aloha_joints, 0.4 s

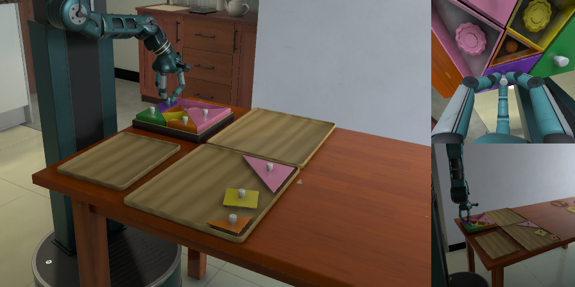R joints -92 -28 111 -28 -52 -135, 117 188 62, 1 0 -100, -53 -85 -1, 9, tips 0 -12 152, 12 7 152, -11 7 152. Torso joints 791. Base. Camera 1177 -769 530, -61 69 -40, 74 67 4
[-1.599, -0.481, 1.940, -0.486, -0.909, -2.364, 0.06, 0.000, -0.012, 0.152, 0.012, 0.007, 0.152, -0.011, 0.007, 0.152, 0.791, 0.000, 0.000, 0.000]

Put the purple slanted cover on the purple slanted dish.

[-1.600, -0.481, 1.938, -0.487, -0.909, -2.363, 0.09, 0.000, -0.015, 0.153, 0.014, 0.009, 0.153, -0.013, 0.008, 0.152, 0.791, 0.000, 0.000, 0.000]
